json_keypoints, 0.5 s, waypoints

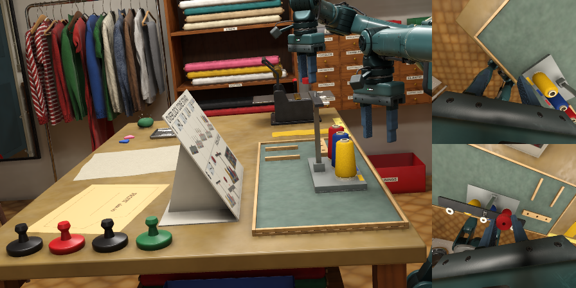R 448 -91 280, 0 -1 -100, 51 -86 1, 31. L 313 189 176, 0 1 -100, 59 -81 -1, 60. Base. Camera 539 1387 476, 12 -96 -24, -99 -10 -10
{"right": {"points": [448.9, -89.4, 400.5, 435.4, -68.8, 280.3, 461.4, -112.4, 280.6]}, "left": {"points": [313.3, 188.1, 295.9, 336.6, 156.8, 175.6, 289.7, 221.4, 176.2]}, "base": [0.0, 0.0, 0.000]}

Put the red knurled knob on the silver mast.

{"right": {"points": [450.1, -40.8, 394.3, 437.2, -24.1, 274.3, 462.4, -58.7, 274.4]}, "left": {"points": [313.1, 187.7, 295.8, 336.9, 156.9, 175.5, 290.0, 221.4, 176.2]}, "base": [0.3, -0.1, 0.000]}
